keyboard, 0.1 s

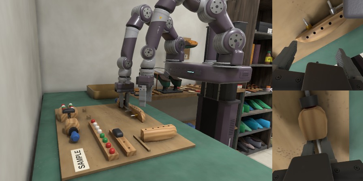R -56 263 917, 1 100 0, 92 -1 39, 20. L 51 207 790, 0 100 0, 32 0 95, 94. Base. Camera 298, 1 19 98, 100 -3 0

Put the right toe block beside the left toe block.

R> d1 r9
